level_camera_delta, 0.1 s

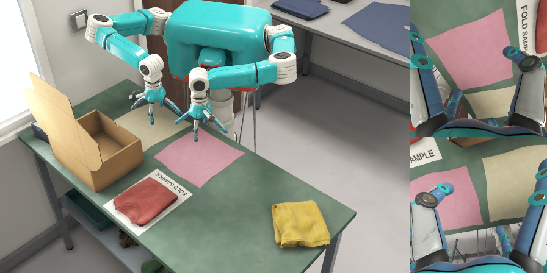R -218 1081 1430, 0 100 1, 22 0 98, 97, tips 0 -56 123, 96 0 109, 0 55 123, -96 0 109. L -45 1078 1320, 0 100 -1, -31 -1 -95, 95, tips 0 56 124, 96 0 109, 0 -52 123, -96 0 109. Base. Camera 1257, -2 64 76, 100 3 0

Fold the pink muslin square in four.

R507508506500506500485t500505500m500488500 L510509496500505500485t500495500i500500500m500512500r501500500 B500500500
